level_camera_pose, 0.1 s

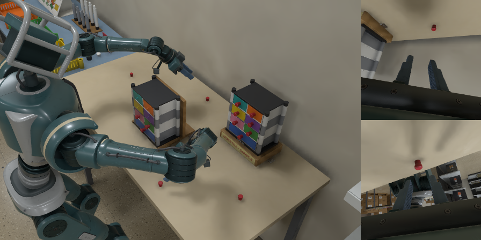R -36 1026 865, -69 69 -21, 30 0 -95, 35. L 58 903 1339, 71 70 7, -10 1 99, 31. Base. Camera 1088, 1 66 75, 100 -2 0
R491757466431569479530500405035 L515726585571570507490501599031 B500500500

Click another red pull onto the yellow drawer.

L516727585571570507490500599031
